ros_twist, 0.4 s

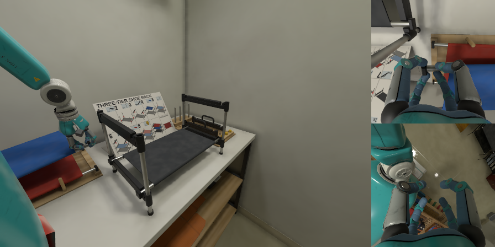R -82 -306 709, -1 -19 -98, -100 0 1, 40, tips 0 -27 123, 27 0 123, 0 27 123, -27 0 123. L 214 666 153, 12 15 -98, -70 -69 -19, 19, tips 0 15 120, 24 0 122, 0 -18 122, -9 0 122. Base. Head 43 23. Camera 143 63 439, 67 63 -39, 68 -73 0

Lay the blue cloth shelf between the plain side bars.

right_twist: {linear: {x: 0.000, y: 0.000, z: 0.000}, angular: {x: 0.00, y: 0.00, z: 0.00}}
right_gripper: {position: 0.040}
right_thumb: {thumb_x: 0.000, thumb_y: 0.000, thumb_z: 0.000}
right_index: {index_x: 0.000, index_y: 0.000, index_z: 0.000}
right_middle: {middle_x: 0.000, middle_y: 0.000, middle_z: 0.000}
right_ring: {ring_x: 0.000, ring_y: 0.000, ring_z: 0.000}
left_twist: {linear: {x: 0.003, y: 0.003, z: 0.200}, angular: {x: -0.01, y: 0.03, z: 0.00}}
left_gripper: {position: 0.004}
left_thumb: {thumb_x: 0.003, thumb_y: 0.000, thumb_z: 0.003}
left_index: {index_x: 0.000, index_y: -0.003, index_z: -0.001}
left_middle: {middle_x: 0.000, middle_y: 0.000, middle_z: 0.000}
left_ring: {ring_x: 0.000, ring_y: -0.003, ring_z: -0.001}
cmd_vel: {linear: {x: 0.000, y: 0.000}, angular: {z: 0.000}}
head: {pan: 0.00, tilt: 0.00}
